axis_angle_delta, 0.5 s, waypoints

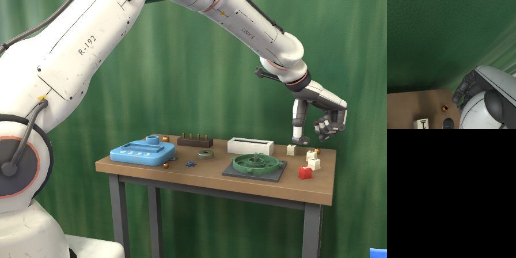R 721 -419 34, 2 -3 -100, 66 -75 4, 21, tips 24 37 155, 24 97 156, 9 62 106, -14 57 94, -30 56 85. Camera -265 -370 315, 93 29 -24, 29 -96 -3

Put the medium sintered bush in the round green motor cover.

position: 1.6 -1.1 -2.7; rotation: -0.44 -0.90 0.05 0.8; gripper: 2.1; thumb: 0.0 0.0 0.0; index: 0.0 0.0 0.0; middle: 0.0 0.0 0.0; ring: 0.0 0.0 0.1; little: 0.0 0.0 0.0
